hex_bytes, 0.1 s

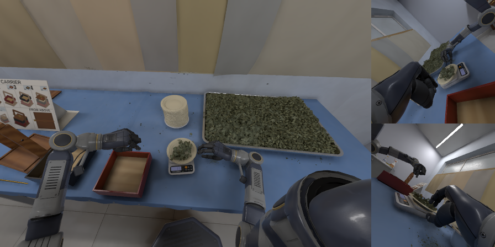R 82 579 333, -81 55 23, -53 -84 15, 26, tips 15 27 124, 24 67 126, 6 68 125, -10 40 66, -22 39 60. L -203 483 306, 45 86 25, -85 50 -17, 0, tips 21 -44 80, 17 -47 124, 6 -43 75, -10 -40 66, -22 -38 60. Base. Head -12 47. Camera 1382, 0 73 68, 100 0 0

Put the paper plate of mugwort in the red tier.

7FB831852800800800BA8800800800800800800800800800800800800800800800800800800800800800FFF800800800800800800800800800800800800800800800800800800800800
